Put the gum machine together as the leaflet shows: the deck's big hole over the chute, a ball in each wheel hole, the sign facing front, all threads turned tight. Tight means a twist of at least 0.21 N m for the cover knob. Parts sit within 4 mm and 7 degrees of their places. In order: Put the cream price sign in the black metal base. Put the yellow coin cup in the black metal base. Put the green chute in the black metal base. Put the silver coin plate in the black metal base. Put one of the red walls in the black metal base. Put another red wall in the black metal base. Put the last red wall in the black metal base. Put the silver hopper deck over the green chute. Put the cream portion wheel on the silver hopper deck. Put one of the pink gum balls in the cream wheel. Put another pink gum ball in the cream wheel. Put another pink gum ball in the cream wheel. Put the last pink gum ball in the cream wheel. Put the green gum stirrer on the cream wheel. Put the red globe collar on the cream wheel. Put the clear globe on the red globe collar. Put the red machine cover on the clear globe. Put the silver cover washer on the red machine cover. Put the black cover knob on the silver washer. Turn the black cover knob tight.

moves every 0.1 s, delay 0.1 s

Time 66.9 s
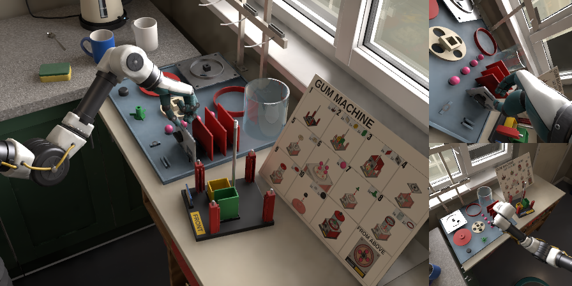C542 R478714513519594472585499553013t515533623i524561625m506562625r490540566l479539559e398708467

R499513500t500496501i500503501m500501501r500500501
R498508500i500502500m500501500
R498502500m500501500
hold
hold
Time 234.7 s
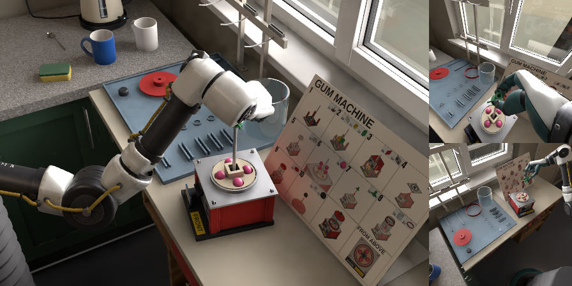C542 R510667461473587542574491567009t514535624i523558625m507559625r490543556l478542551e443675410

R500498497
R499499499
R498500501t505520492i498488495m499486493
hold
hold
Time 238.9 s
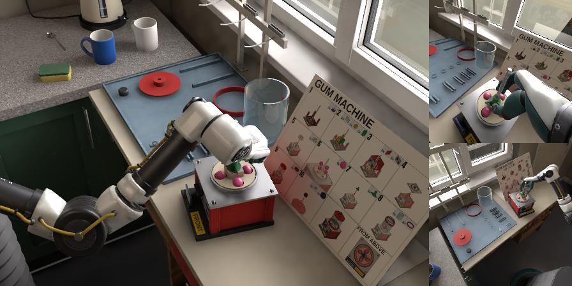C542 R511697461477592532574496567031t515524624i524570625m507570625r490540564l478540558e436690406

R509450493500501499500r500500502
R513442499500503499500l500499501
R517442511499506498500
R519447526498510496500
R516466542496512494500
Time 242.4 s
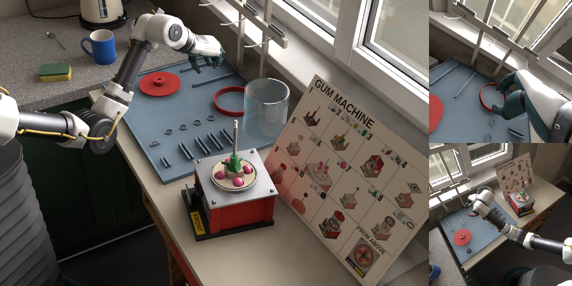C542 R493703561506597522587484546031t515524624i524570625m507570625r490540566l478539560e423707493

hold
hold
hold
hold
hold
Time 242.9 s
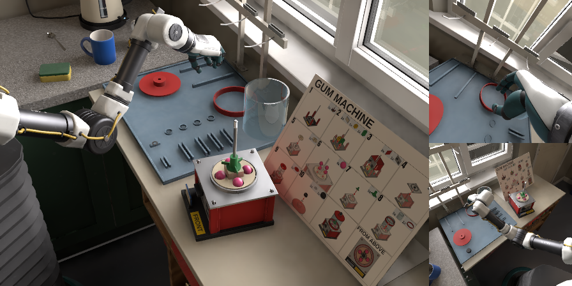C542 R493703561506597522587484546031t515524624i524570625m507570625r490540566l478539560e423707493

Rt500496501i500507500m500502500
Rt500478502i500526499m500516501r500500508l501499504
Rt500459495i499542492m499533497r498517537l500504524
Rt498451486i497546486m498548489r494556548l495533544
Rt498462483i497536483m497542485r495587528l490574530
Rt498478486r500573504l491579503
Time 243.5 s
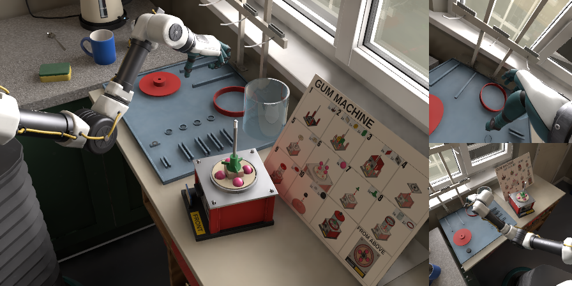C542 R493703561506597522587484546096t514479618i522616616m506610620r487571612l476553597e423707493

Rt502491492m499513491r502535492l493554481
Rt502496496m500506496r502513493l500521483
Rt502500499i500499501m500502499r500504498l501505494
R499503501499501501500i500499501l502503496
R499509502497502502500
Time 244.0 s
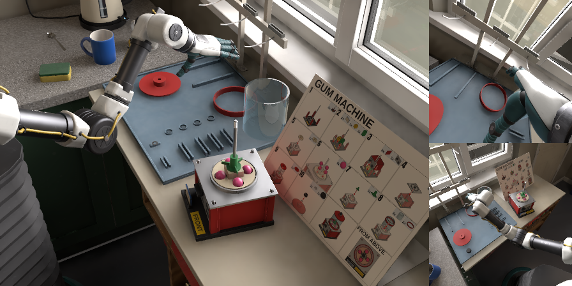C542 R493703561506597522587484546096t515464607i521629608m504630609r487629606l470622587e423707493

R496524507494503503500
R492538512492504504500l499502497
R490547514492505506500
R492546512492505506500
R495538507494503505500
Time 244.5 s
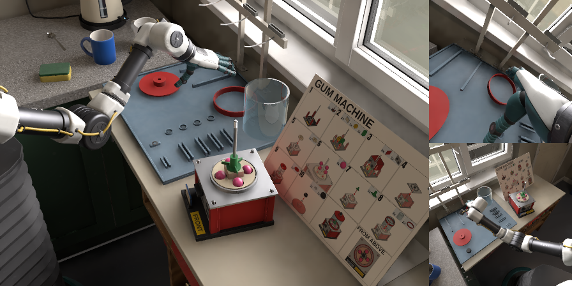C542 R491720565499599510591496541096t515465607i521629608m504629609r487629606l470622587e418707497

R497529502
R498517500499501501500
R498508499
hold
hold
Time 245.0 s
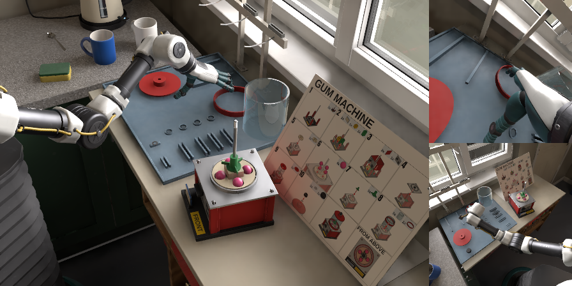C542 R490732566496600506592502539096t515465607i521629608m504629609r487629606l470622588e416707498

R499498500
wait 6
R500498499
hold
hold
hold
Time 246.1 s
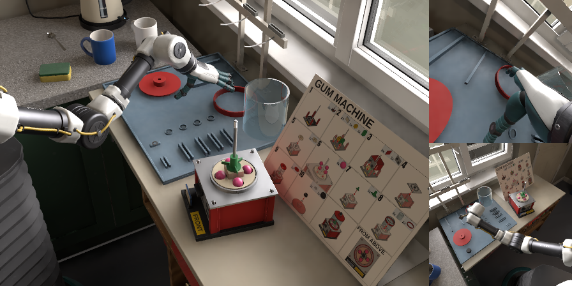C542 R490732566496600506592502539096t515465607i521629608m504629609r487629606l470622588e417707498

R498504500
R497510501
R497515501500499500500
R497513501
R496510503
R493507506
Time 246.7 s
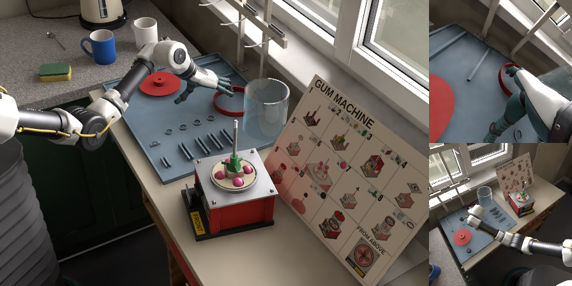C542 R490737567496600506592502540096t515465607i521629608m504629609r487629606l470622588e416708498

R491503510
R489500512
R489498512
R490498510
R493497507
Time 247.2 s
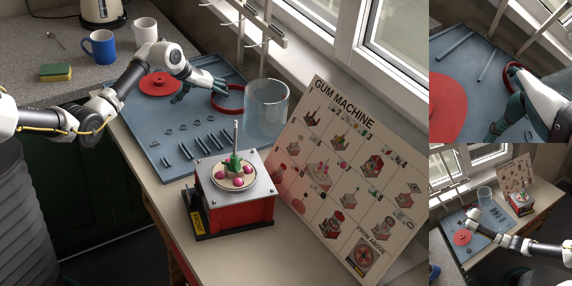C542 R486740571496600506592502540096t515465607i521629608m504629609r487629606l470622588e413708500

hold
hold
hold
R500490498
R502482497
R510479496503502500500
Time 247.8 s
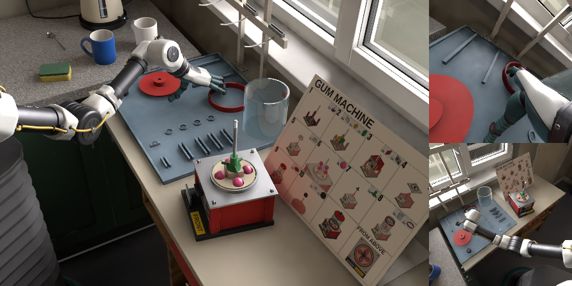C542 R485739573495600506592502540096t515465607i521629608m504629609r487629606l470622588e412707502

R520482496506503500500
R532485496509505501500
R540488495511506501500
R541493495512506501500
R536496495511506501500
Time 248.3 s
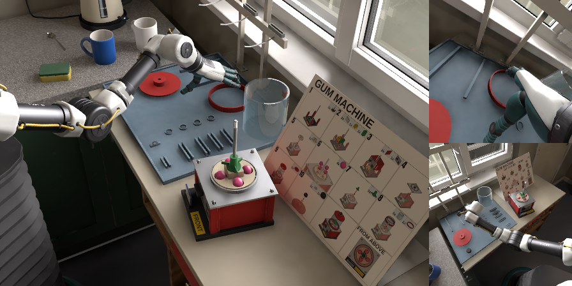C542 R497731572495598517594499534096t515465607i521629608m504629609r487629606l470622588e421702500

R528497496509505500500
R520498497507504500500
R511498499
hold
R500498499
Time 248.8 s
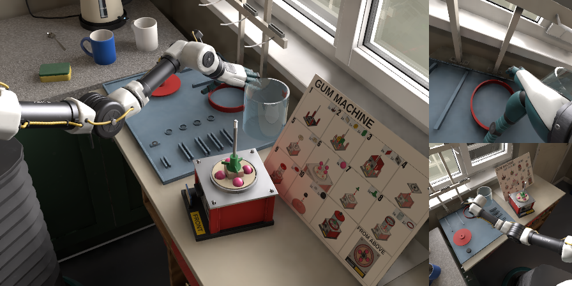C542 R511730571496595531596496527096t515465607i521629608m504629609r487629606l470622588e428697498

R499498499
hold
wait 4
R497506500501500499500
R496514500
R496517500
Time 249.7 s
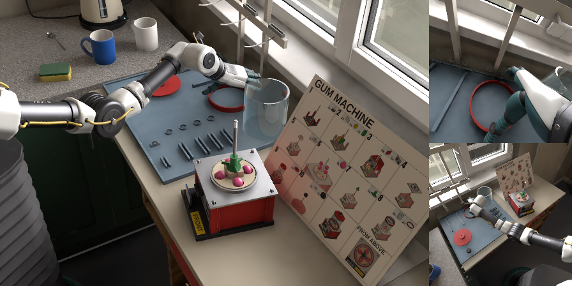C542 R511732571496595531596495526096t515465607i521629608m504629609r487629606l470622588e428697498

R498513500
R498507500
R498502499
hold
hold
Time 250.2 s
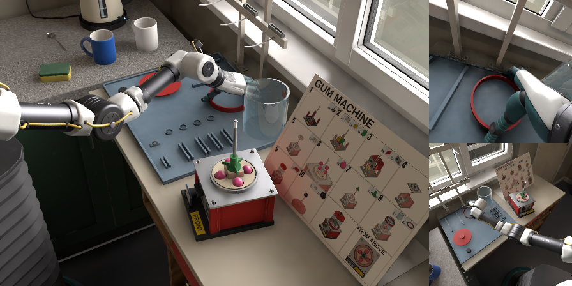C542 R511738571497595532596495526096t515465607i521629608m504629609r487629606l470622588e427699497

hold
Rt500504504i500494505m500495504r500495504l501495506
hold
Rt500504504i500494505m500495504r500495504l501494505
Rt500504503i500494504m500495504r500496504l501494505
Ri500494505m500495504r500496504l500495504
Rt500503502i500494504m500495504r500495504l500491507
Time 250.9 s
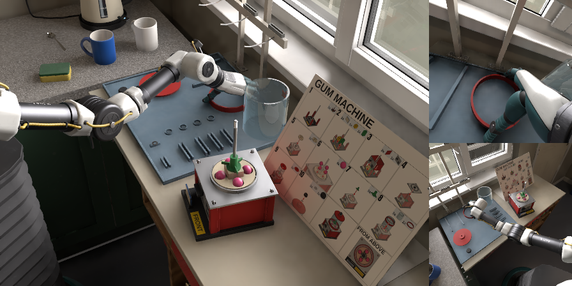C542 R511738571497595532596495526096t515469612i521621614m504623614r487623611l472612596e427699497

Rt500499500i500500499m500495504r500494504l500492506
Rt499500500i500496502m500499500r500493504l500503498
Rt500506503i500494503m500499499
Rt500513507i500490505m500498499
Rt500514507i500490504m500497500
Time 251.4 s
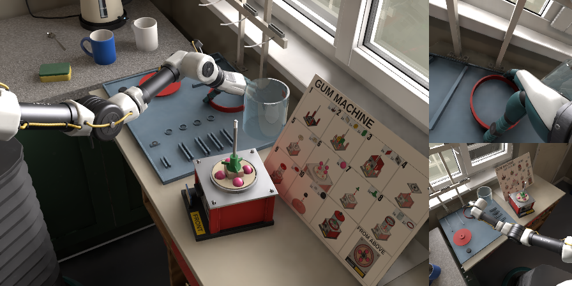C542 R511738571497595532596495526096t515471613i521618617m504619617r487614617l472608600e427699497

Rt500512505i499486506m500493503r500497502l500498501
Rt499512505i499484507m500491504r500495503l500497502
Rt499511504r500497501
Rt498510503r501495501
R498498499
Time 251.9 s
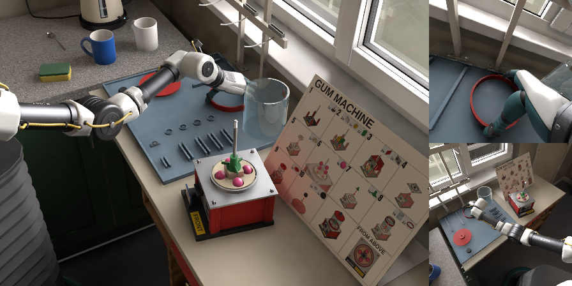C542 R511737571497595532596494526096t517477617i522618618m504619618r487613619l472608600e427699497

R498491499
R497481497t496508503r501497501
R493471492
R487465485t496511503i499493502m502488504r501495502l500497502
R480460477t500518506i500492504m500490505r501497501l500494504
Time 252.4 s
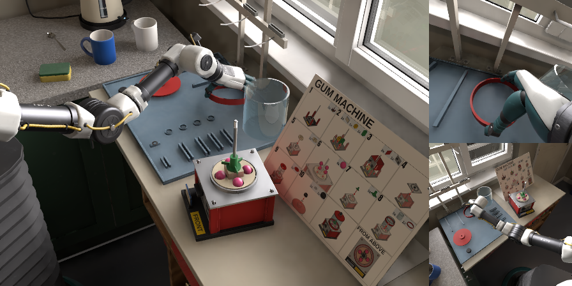C542 R509730569497595532596494526096t515480618i521603624m504613620r487614618l472607600e427700496

R475456472t501518505r500496501
R474453469t499517505i500494502m500489504r501494502
R475450469l500498501
R478448472t495514503m501486503r502491503
R482446476m501487503l500499500
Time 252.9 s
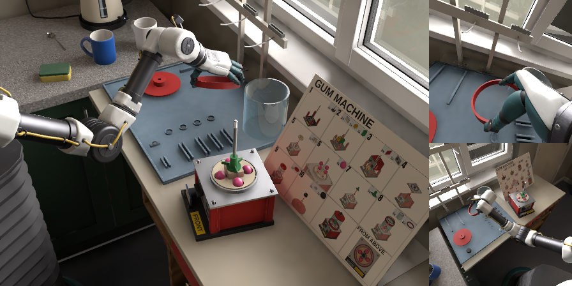C542 R498708555497595532596494526096t518484621i521591628m503614623r487617617l472602604e427708487

R489447481t494514502l500502499
R494453485t494513502l500503498
R496468483t498514502i500504499m500498500r501494502l501502499
R495485481l501499501
R496496486l501498501
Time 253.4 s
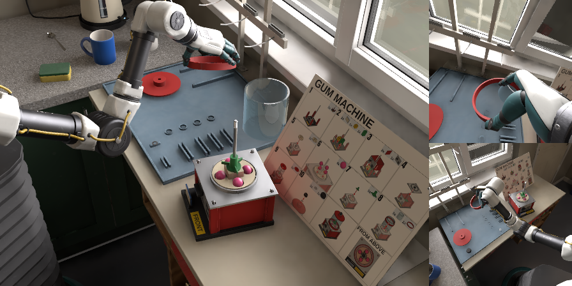C542 R494688545497595532596494526093t517488622i520590628m504602625r486621614l471605602e433703486

Rt498516504i500501500m500497501r501493503l501498501
R498498499l501499501
Rl501500500
Rl501499501
Rt497515502i500499499m500499500r502492503l501497502 B499498495
